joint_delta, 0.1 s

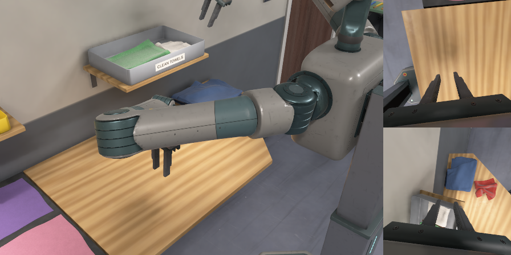R joints 114 34 -98 87 -89 82 -38, 749 -209 488, 40 0 -91, -91 0 -40, 41. L joints 96 63 -118 127 74 -69 -23, 472 338 152, 7 0 -100, 100 0 7, 42. Torso joints 807. Base. Camera -299 1010 1015, 56 -61 -56, -73 -68 0

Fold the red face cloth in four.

R502504501507504503500500 L500494502501501500504500
